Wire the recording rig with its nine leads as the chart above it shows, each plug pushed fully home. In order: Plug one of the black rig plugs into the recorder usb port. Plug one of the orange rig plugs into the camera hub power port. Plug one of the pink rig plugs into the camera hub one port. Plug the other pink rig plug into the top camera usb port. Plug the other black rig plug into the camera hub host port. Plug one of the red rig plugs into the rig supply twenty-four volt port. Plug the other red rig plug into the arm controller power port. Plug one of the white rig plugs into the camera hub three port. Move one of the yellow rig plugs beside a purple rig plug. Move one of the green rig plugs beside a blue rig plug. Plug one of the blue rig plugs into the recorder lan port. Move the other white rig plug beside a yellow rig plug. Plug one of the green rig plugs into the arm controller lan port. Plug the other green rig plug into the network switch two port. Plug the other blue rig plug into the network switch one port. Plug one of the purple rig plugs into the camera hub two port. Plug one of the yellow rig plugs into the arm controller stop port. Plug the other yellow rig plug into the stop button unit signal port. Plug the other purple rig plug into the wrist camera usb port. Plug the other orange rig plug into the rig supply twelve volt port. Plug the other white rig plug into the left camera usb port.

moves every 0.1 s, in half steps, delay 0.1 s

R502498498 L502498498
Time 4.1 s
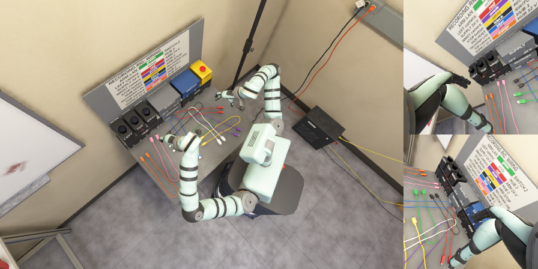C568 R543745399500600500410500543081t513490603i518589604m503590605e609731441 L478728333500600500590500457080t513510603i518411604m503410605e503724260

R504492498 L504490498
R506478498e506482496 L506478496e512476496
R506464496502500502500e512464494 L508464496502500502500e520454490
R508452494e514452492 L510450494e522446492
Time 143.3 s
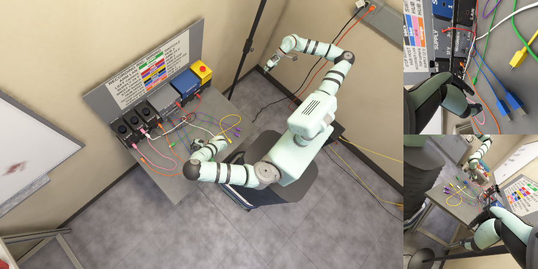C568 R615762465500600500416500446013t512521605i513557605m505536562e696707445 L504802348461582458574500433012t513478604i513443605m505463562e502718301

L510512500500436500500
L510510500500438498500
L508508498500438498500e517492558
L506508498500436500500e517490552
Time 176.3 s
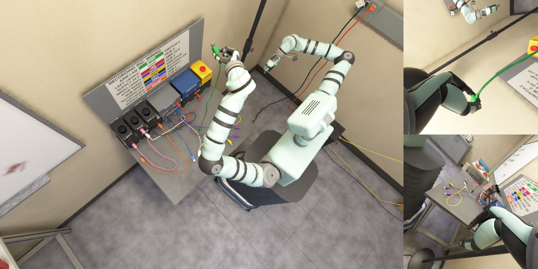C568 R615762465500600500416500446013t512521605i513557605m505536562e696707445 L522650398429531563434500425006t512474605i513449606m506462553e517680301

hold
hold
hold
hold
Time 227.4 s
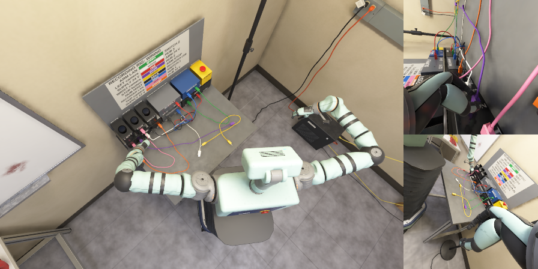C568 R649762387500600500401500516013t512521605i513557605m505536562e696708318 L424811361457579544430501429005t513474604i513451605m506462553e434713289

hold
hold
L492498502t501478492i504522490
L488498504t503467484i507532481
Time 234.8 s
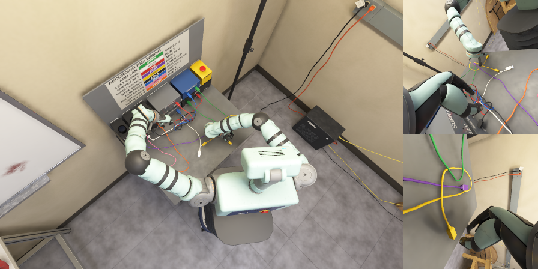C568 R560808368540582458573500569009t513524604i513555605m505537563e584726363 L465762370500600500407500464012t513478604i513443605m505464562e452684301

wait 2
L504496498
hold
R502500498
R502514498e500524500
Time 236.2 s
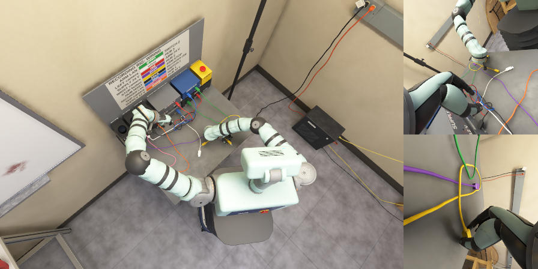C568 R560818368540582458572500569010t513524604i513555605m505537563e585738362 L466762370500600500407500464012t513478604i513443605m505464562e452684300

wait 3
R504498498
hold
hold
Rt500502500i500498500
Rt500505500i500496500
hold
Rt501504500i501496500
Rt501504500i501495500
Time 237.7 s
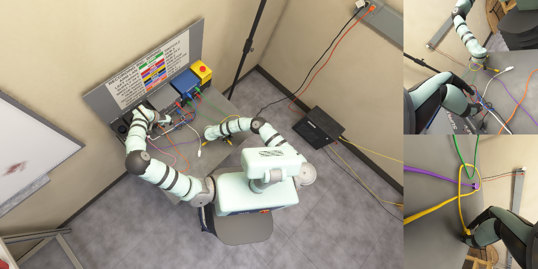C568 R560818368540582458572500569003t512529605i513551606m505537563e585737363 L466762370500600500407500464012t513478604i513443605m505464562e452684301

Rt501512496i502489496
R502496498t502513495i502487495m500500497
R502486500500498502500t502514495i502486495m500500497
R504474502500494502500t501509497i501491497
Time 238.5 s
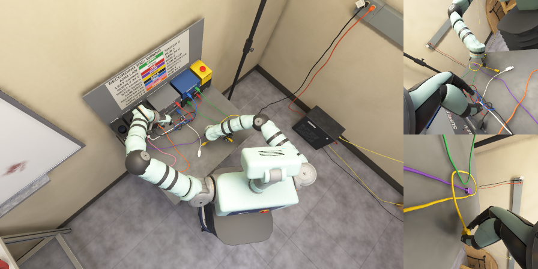C568 R561811370545582465562500579002t513529604i514550605m506537556e586730364 L466762370500600500407500464012t513478604i513443605m505464562e452684300

R514454534500440500500t501510497i501490497m500500498
R514458536500440500500t501512496i501488496m500501498
R510466540500438500500t501514496i502486495e560498525
R508472542500438500500t502515495i503485494e568514525
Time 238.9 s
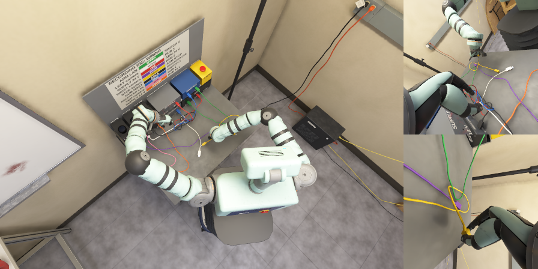C568 R564802378556582488522500598001t513529604i513550605m506537554e595722369 L466762370500600500407500464012t513478604i513443605m505464562e452684301

R507480546500440500500t502516494i503484493e574526523
R505488548502440500500
R505490550502438500500
R505488550500438500500
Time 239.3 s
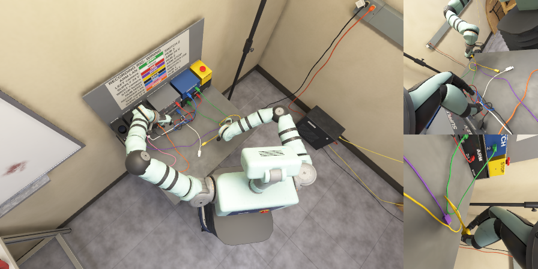C568 R564798390556582514475500597001t513530604i514550605m506538553e611726374 L466762370500600500407500464012t513478604i513443605m505464562e452684300

R505490550500438500500
R505490552500438502500e578498499
R505490552500438502500e574486495
R505490552500438502500e570484491
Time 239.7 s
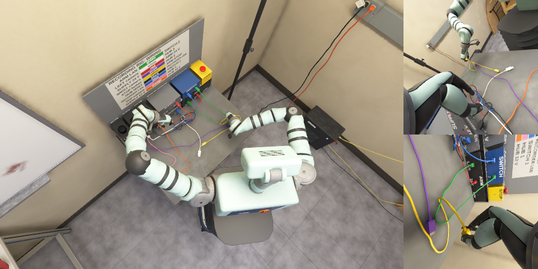C568 R564795404541582540429501571001t513530604i514549605m506538553e633727375 L466762370500600500407500464012t513478604i513443605m505464562e452684300

R505492554500438502500e558482491
R501494554498438502500
R491500558498438502500
R481504560498438502500
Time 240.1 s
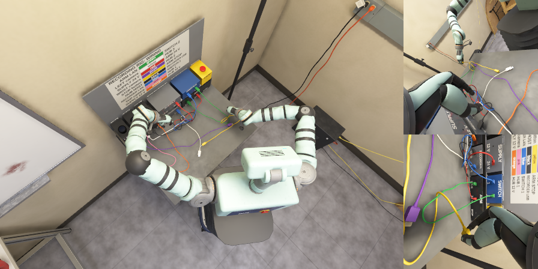C568 R563794416519582555405501531001t513530604i514549605m506538553e642723373 L466762370500600500407500464012t513478604i513443605m505464562e452684300

R473510560498438502500
R469510560498442504500
R473502554500452504500e370450499
R479492546502464502500
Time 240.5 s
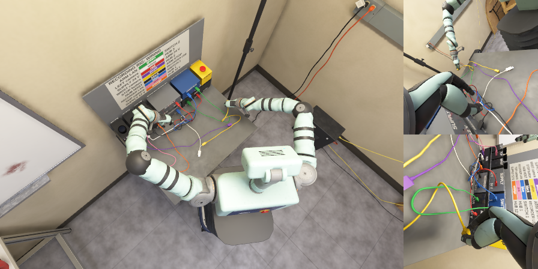C568 R557798428495583556400501491001t513530604i514549605m506538553e629715374 L466762370500600500407500464012t513478604i513443605m505464562e452684300

R488496520500480500500
hold
Rt502513495i502487495
Rt502508498i501493498
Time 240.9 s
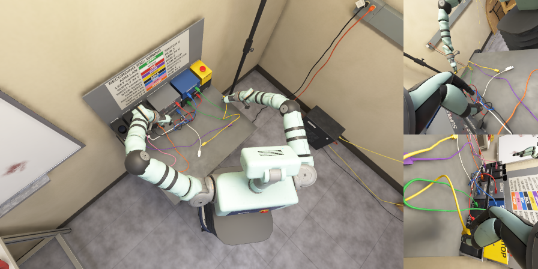C568 R553797434485582555404500474001t513530604i514549605m506538553e616713373 L466762370500600500407500464012t513478604i513443605m505464562e452684300

Rt501507498i500494498
Rt501507498i501494498
hold
R500496496
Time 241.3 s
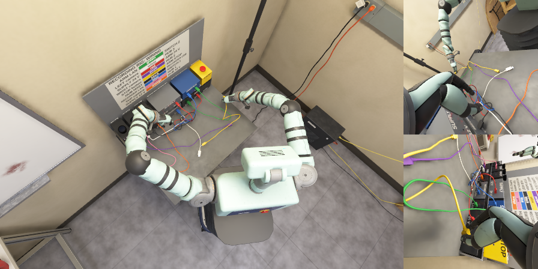C568 R553797434485582555403500474002t513529604i513550605m506538553e616713373 L466762370500600500407500464012t513478604i513443605m505464562e452684300

hold
hold
hold
hold
R504498498 B500500501
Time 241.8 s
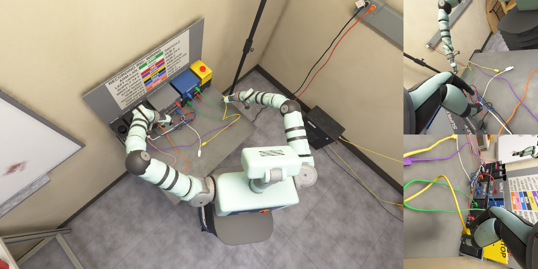C568 R553797434485582555403500474002t513529604i513550605m506538553e616713373 L466762370500600500407500464012t513478604i513443605m505464562e452684300

R508498498 B500499503
R510496498 B500499504
R512496498500502500500 B501499505
R514496498 B501499506
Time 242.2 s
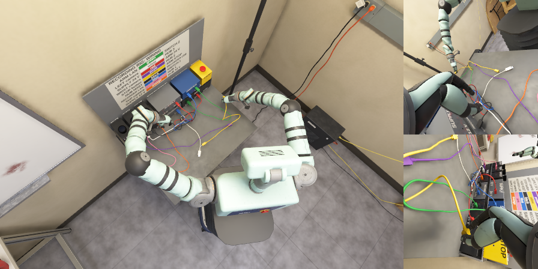C568 R553797434485582555404500473002t513529604i513550605m506538553e616713374 L465762369500600500407500463012t513478604i513443605m505464562e452684300

R514498498500504500500 B501498507
R516498496 B501498508
R520496496500504500500 B501498510
R522496496500504500500 B501497511
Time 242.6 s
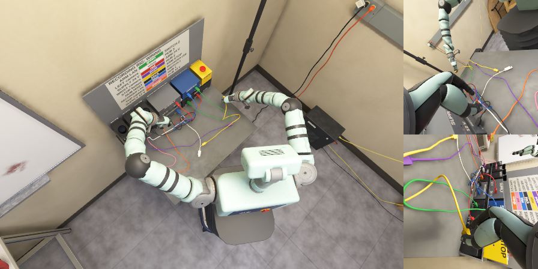C568 R553797434485582555404500473002t513529604i513550605m506538553e618712376 L464762368500600500408500461012t513478604i513443605m505464562e452684298

R522496496500504500500 B501497512
R526498498500506500500 B501497513
R526498498500506500500 B501496515
R528498498500506500500 B502496516
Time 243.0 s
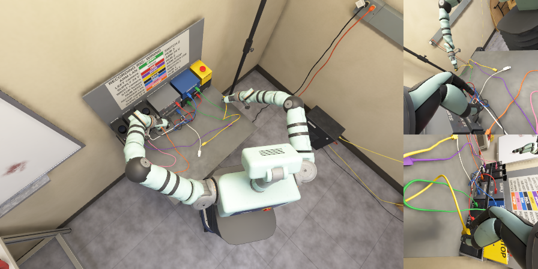C568 R553797434485582555404501474002t513529604i513550605m506538553e620711378 L462762364500600500410500457012t513478604i513443605m505464562e453684294

R530498496500506502500 B502496516
R532498496500506502500 B502496517
R534496498500508500500 B502496518
R534496498500508500500 B502496519
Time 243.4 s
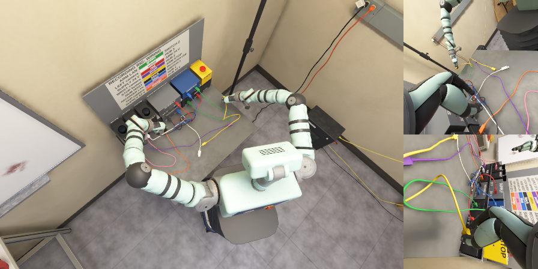C568 R553797434485582555404500473002t513529604i513550605m506538553e624712382 L459762360500600500412500453012t513478604i513443605m505464562e454684289

R534498496500508500500 B502495520
R536496496500508500500 B502495520
R540498496500508500500 B502495521
R540498496500508500500 B502495522
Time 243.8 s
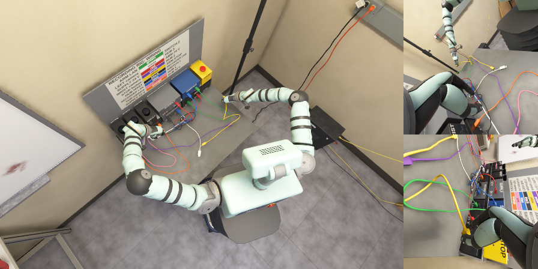C568 R553797434485582555404500474002t513529604i513550605m506538553e628712387 L456762354500600500415500447012t513478604i513443605m505464562e455684283

R538498498500508500500 B502495522
R538498498500508500500 B502494523
R540498496500510500500 B503494523
R544498495500510502500 B503494524
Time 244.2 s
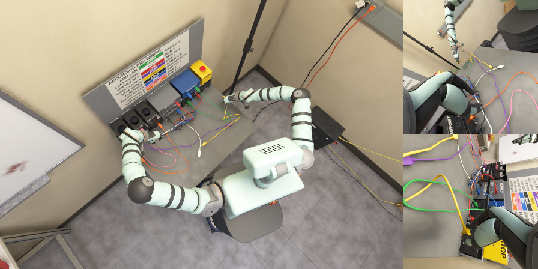C568 R553797434485582555404501473002t513529604i513550605m506538553e633714392 L453762347500600500419500441012t513478604i513443605m505464562e458684277

R544498495498510502500 B502494524
R542498496500510500500 B502494524
R542496496500508500500 B503495524
R542496498500508500500 B503495525
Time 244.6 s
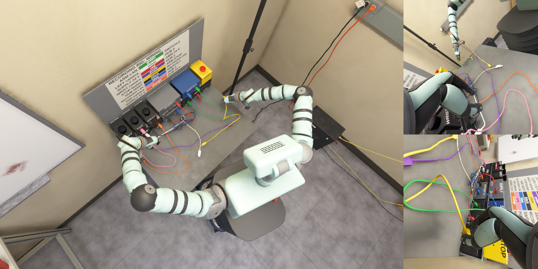C568 R553797434485582555404500474002t513529604i513550605m506538553e638717397 L451762340500600500423500436012t513478604i513443605m505464562e460684270

R542498498500510500500 B502494525
R542498498500510500500 B502494524
R544498497500510500500 B503494524
R544498495500510500500 B503494524
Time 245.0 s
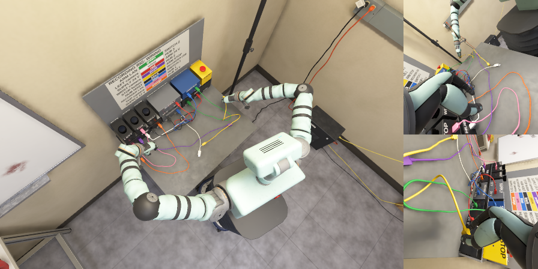C568 R553797434485582555404500473002t513529604i513550605m506538553e641719402 L449762332500600500429500430012t513478604i513443605m505464562e464684263

R542498498500510500500 B503494524
R540498498500510500500 B502494524
R540498496500508500500 B502494524
R542498496500508500500 B503495523
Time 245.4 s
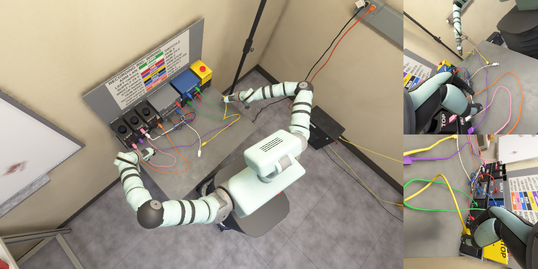C568 R553797434485582555404500473002t513529604i513550605m506538553e643721408 L448762324500600500435500424012t513478604i513443605m505464562e468684255

R540498498500510500500 B503495523
R536498498500510500500 B502495522
R536496498500508500500 B502495521
R538498498500508500500 B502495521
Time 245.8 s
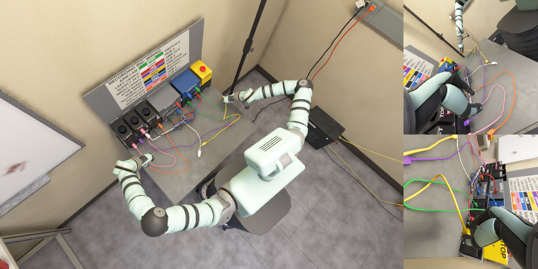C568 R553797434485582555404500474002t513529604i513550605m506538553e644722411 L447762317500600500439500421012t513478604i513443605m505464562e471684251

R536498498500508500500 B502495521
R534498496500508500500 B502495519
R532496498500508500500 B502495518
R530498498500506500500 B502496518
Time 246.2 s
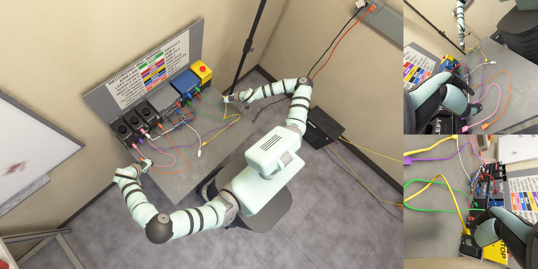C568 R553797434485582555404500473002t513529604i513550605m506538553e644722415 L447762311500600500444500417012t513478604i513443605m505464562e475684246

R530498498500506500500 B502496517
R528496498500506500500 B502496516
R526498500500506500500t500507498 B501496515
R524498498500506500500 B501497514
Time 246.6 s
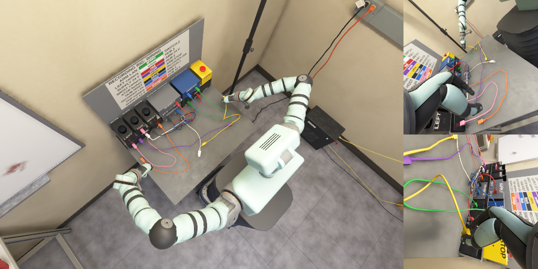C568 R552797434485582555404500473002t513529604i513550605m506538553e644722418 L447762306500600500449500414012t513478604i513443605m505464562e479684243

R524496498500506500500 B501497513
R520498498500504500500 B501497512
R518498498500504500500 B501497510
R516498498500504500500 B501498509
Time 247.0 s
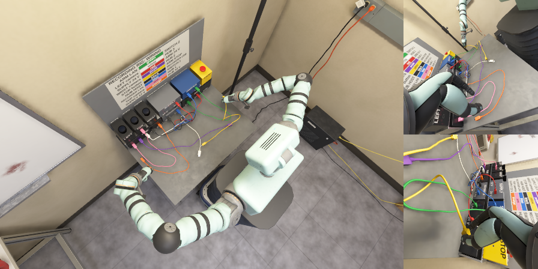C568 R553797434485582555404500473002t513529604i513550605m506538553e644721420 L448762301500600500452500412012t513478604i513443605m505464562e482684239

R514498498 B501498508
R512496498500502500500 B501498507
R512496498 B501499506
R510498498500502500500 B501499505
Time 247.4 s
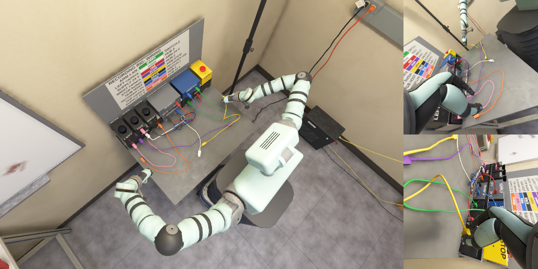C568 R552797434484582555404500473002t513529604i513550605m506538553e643721421 L448762299500600500454500411012t513478604i513443605m505464562e483684238

R506498498 B500499503
R504496500500502500500 B500500502
hold
hold
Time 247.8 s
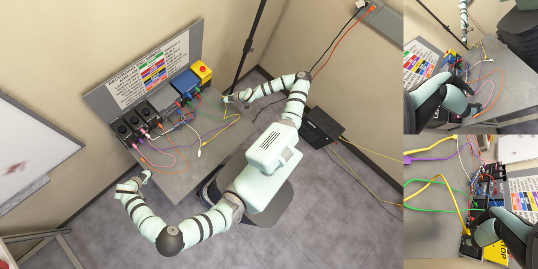C568 R552797434485582555404500473002t513529604i513550605m506538553e643720422 L448762298500600500455500411012t513478604i513443605m505464562e484684237

hold
hold
R492508514500484500500
R480518532500466500500
